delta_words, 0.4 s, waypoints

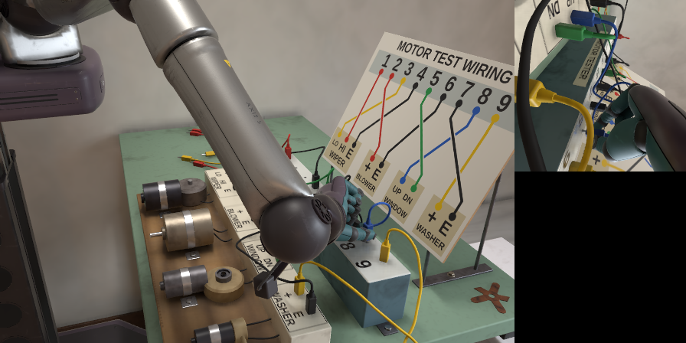R 164 379 591, 79 52 31, -31 -9 95, 0, tips 13 36 125, 16 57 127, 7 45 63, -10 42 56, -22 42 51. Base. Camera 489, 0 43 90, 100 0 0

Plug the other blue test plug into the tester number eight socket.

R right 1 up 6 away 1 tipaway 0 open 9t500492500i499509499m500499503r501499502l501499501 B500500500
